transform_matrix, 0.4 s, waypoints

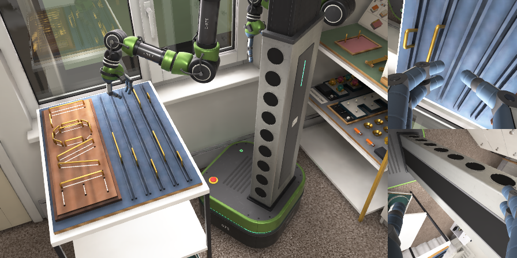R 66 -145 911, -65 27 -71, -76 -20 62, 126, tips 0 -75 146, 12 74 147, -12 74 147. L 415 384 868, -6 -22 -97, 24 94 -23, 21, tips 0 20 145, 12 -19 146, -12 -19 147. Base. Camera -614 1145 1754, 49 -56 -67, -78 -62 -5
right matrix: -0.027 -0.762 -0.647 0.066 -0.942 -0.197 0.272 -0.145 -0.335 0.617 -0.713 0.911; gripper: 0.126; thumb: 0.000 -0.075 0.146; index: 0.012 0.074 0.147; middle: -0.012 0.074 0.147
left matrix: -0.970 0.236 -0.061 0.415 0.243 0.944 -0.223 0.384 0.005 -0.231 -0.973 0.868; gripper: 0.021; thumb: 0.000 0.020 0.145; index: 0.012 -0.019 0.146; middle: -0.012 -0.019 0.147
base: 0.000 0.000 0.000

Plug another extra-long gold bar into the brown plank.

right matrix: -0.028 -0.762 -0.647 0.066 -0.942 -0.196 0.272 -0.145 -0.334 0.617 -0.713 0.910
left matrix: -0.863 0.481 -0.154 0.400 0.505 0.823 -0.260 0.335 0.002 -0.302 -0.953 0.854; gripper: 0.022; thumb: 0.000 0.019 0.146
